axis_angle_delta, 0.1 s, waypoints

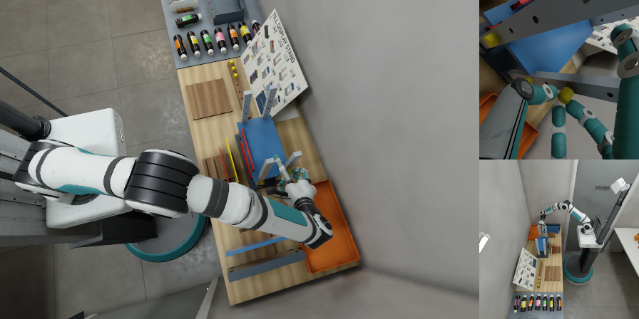R 682 -117 246, 17 73 -66, 97 0 26, 16, tips 0 -16 145, 90 -29 144, 9 14 145, -9 12 145, -90 -29 144. Base. Camera 433 -253 1026, 11 29 -95, 96 -26 3

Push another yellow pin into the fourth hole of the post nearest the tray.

position: -0.1 -1.6 0.0; rotation: -0.91 0.42 -0.01 0.7; gripper: 1.7; thumb: 0.0 -0.1 0.0; index: 0.6 -0.3 -0.4; middle: 0.0 0.0 0.0; ring: -0.1 0.2 0.1; little: -0.6 -0.3 -0.4
base: 0.0 -0.1 0.0
